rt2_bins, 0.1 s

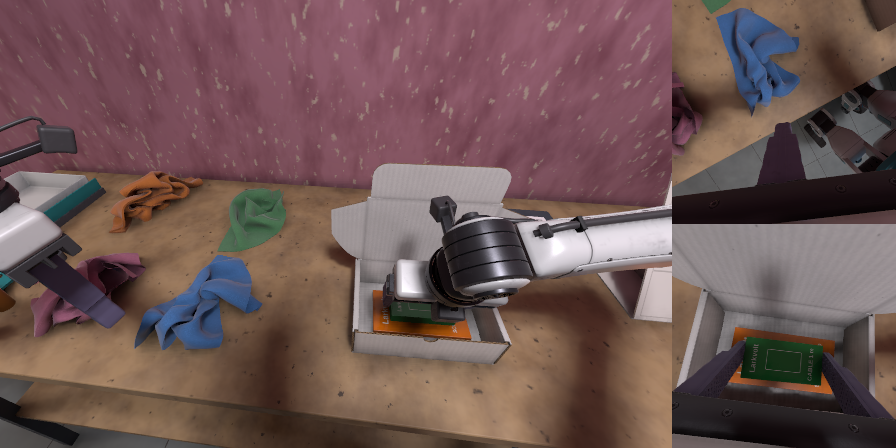R 423 -188 53, 43 -11 -90, -20 -98 2, 108. L 378 253 161, 2 -14 -99, -53 -84 10, 0. Base. Head -6 40. Camera 154 -9 473, 76 -8 -65, -11 -99 0

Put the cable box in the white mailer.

0 128 128 126 128 128 128 52 128 128 128 128 128 128 254 128 128 128 128 128
